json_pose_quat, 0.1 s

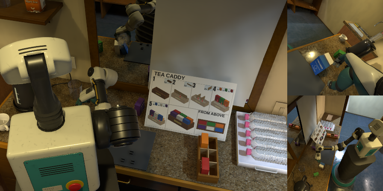R 529 -102 128, 0 0 -100, 14 99 0, 52, tips 15 13 124, 24 80 125, 6 81 125, -10 40 66, -22 39 60. Base. Camera -569 -99 1230, 71 -18 -68, -22 -97 3
{"arm": {"position": [0.529, -0.102, 0.128], "rotation": [0.000, 0.071, 0.997, 0.000], "gripper": 0.052, "thumb": [0.015, 0.013, 0.124], "index": [0.024, 0.080, 0.125], "middle": [0.006, 0.081, 0.125], "ring": [-0.010, 0.040, 0.066], "little": [-0.022, 0.039, 0.060]}, "base": [0.000, 0.000, 0.000]}

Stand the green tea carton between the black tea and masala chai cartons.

{"arm": {"position": [0.529, -0.103, 0.128], "index": [0.024, 0.081, 0.126], "middle": [0.006, 0.080, 0.125], "little": [-0.021, 0.039, 0.059]}, "base": [0.028, 0.017, 0.107]}
